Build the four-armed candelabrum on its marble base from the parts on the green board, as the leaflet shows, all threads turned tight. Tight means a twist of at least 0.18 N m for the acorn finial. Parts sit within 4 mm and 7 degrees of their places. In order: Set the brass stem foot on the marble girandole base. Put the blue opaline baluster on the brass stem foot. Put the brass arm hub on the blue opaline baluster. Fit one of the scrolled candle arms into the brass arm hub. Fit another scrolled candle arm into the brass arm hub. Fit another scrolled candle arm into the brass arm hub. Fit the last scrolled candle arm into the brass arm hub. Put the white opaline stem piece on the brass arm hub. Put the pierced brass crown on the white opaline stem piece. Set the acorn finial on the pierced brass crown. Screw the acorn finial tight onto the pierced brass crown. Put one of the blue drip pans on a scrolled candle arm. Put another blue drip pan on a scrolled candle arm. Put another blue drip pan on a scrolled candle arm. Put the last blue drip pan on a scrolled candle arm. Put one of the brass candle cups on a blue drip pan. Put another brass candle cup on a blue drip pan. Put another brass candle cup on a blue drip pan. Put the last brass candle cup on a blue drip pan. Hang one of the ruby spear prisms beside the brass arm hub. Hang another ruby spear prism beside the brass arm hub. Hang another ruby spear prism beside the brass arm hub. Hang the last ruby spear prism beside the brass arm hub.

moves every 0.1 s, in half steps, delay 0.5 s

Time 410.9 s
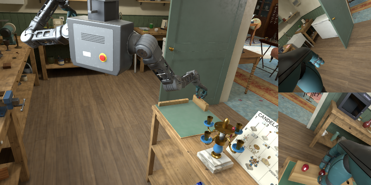C527 R637695623499600500600501507014t516532625i524561626m506562625r490540566e561634546 L375573667499600500457500410096t515512623i521394624m504394625r487393622e326590597

Rt501512497m500498498r500500497
R498500501t501510497i498493498
Rm500497499r500500497
R500500500500502500500r500500497
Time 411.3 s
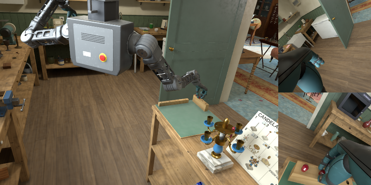C527 R637695623499600500600501507009t515533625i524558626m506557626r490540566e561634546 L375573667499600500457500410096t515512623i521394624m504394625r487393622e326590597

R500500500
Rr500500497
R500496500
R500472500
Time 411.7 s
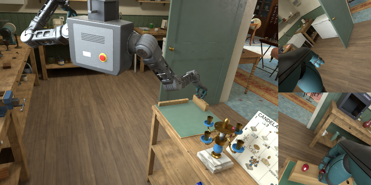C527 R637695623499600500600501507008t515536624i524559626m506558625r490541563e561634546 L375573667499600500457500410096t515512623i521394624m504394625r487393622e326590597

R500444500t501508498m500496498r500501498
R502422499
R502412493
R500418461i499494498r500501499
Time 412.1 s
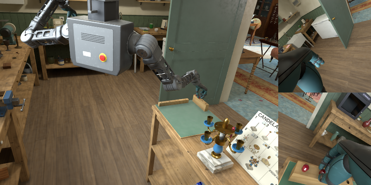C527 R637695624499600500600501507007t515536624i524559626m506558625r490541559e561633546 L375573667499600500457500410096t515512623i521394624m504394625r487393622e326590597

R499432425501502502500e514510426
R497448394499504503500
R497456383498504501500
R498462380500504500500
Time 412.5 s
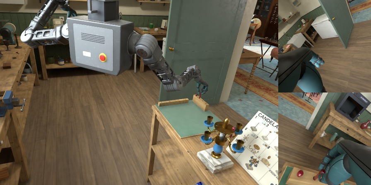C527 R637683623500600501600500507007t515535624i524558626m507557625r490542557e562633544 L375573667499600500457500410096t515512623i521394624m504394625r487393622e326590597

R498462379500504500500
R498460379498504501500
R498462379499504503500
R498462380499504503500
